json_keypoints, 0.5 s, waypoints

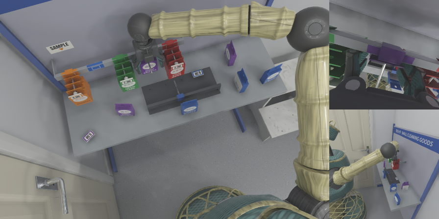R 779 18 203, -1 0 -100, -15 -99 0, 82. Camera 257 143 1115, 33 -10 -94, -43 -90 -5
{"arm": {"points": [779.7, 18.5, 322.7, 786.3, 68.4, 202.5, 771.4, -32.3, 202.9]}}

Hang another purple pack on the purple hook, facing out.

{"arm": {"points": [777.5, 18.3, 346.5, 786.0, 68.8, 226.6, 770.2, -31.8, 226.4]}}
